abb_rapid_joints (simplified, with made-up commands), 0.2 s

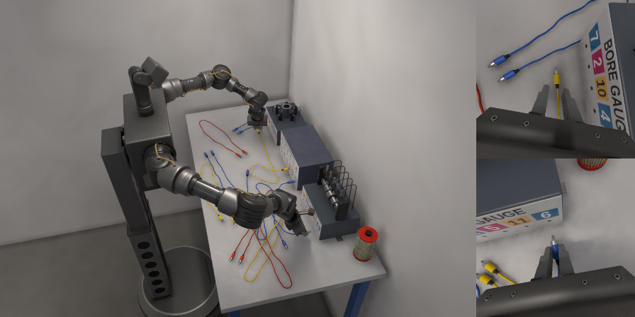R joints 89 48 -122 92 -37 -21 -48, 614 -396 52, 45 -2 -89, -4 -100 0, 13. L joints 88 23 -118 69 -75 -16 30, 626 369 63, 15 43 -89, 95 -33 0, 26. Torso joints 938. Base. Camera 145 -1315 1413, 15 72 -67, 97 -24 -4
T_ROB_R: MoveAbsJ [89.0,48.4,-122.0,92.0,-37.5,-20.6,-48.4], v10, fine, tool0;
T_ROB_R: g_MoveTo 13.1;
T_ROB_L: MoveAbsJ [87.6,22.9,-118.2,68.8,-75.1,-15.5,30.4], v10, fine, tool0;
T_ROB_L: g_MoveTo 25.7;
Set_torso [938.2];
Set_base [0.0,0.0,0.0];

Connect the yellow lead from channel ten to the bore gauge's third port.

T_ROB_R: MoveAbsJ [88.6,47.2,-121.6,89.2,-36.9,-19.3,-49.2], v60, fine, tool0;
T_ROB_R: g_MoveTo 0.0;
T_ROB_L: MoveAbsJ [87.5,22.9,-118.2,68.6,-75.0,-15.5,30.2], v10, fine, tool0;
Set_base [-0.1,0.0,0.0];
